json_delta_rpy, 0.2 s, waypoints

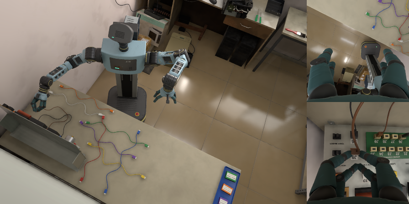R 451 -611 167, 83 -28 -49, 33 95 1, 10, tips 19 -18 130, 19 8 130, -19 4 131, -19 -4 131. L 455 298 461, 0 0 -100, 0 -100 0, 112, tips 19 66 131, 19 -66 131, -19 -66 131, -19 66 131. Base. Camera 1140 131 1730, -46 6 -89, -2 100 8

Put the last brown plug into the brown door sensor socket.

{"right": {"position": {"x": 43.2, "y": -23.1, "z": -20.1}, "rotation": {"roll": -0.4, "pitch": -0.4, "yaw": -3.0}, "grip": 0.00, "thumb": {"thumb_x": -0.1, "thumb_y": 38.6, "thumb_z": -26.3}, "index": {"index_x": 0.0, "index_y": -46.6, "index_z": -50.4}, "middle": {"middle_x": 0.0, "middle_y": -46.6, "middle_z": -56.4}, "ring": {"ring_x": 0.0, "ring_y": 47.2, "ring_z": -56.4}}, "left": {"position": {"x": -0.4, "y": 1.0, "z": 0.0}}, "base": {"forward": 0.1, "left": -0.1, "turn_left": 0.0}}
